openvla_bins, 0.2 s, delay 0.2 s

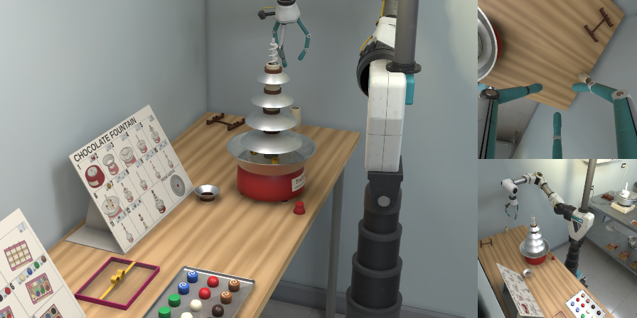R 166 -335 2523, 8 80 59, 38 -57 73, 61, tips 0 -37 199, 32 18 199, -32 18 199. Base. Camera 1078, 0 -91 -42

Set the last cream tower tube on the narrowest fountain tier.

135 144 168 133 127 125 90 128 128 128 128 128 128 128 128 128 128 128 128
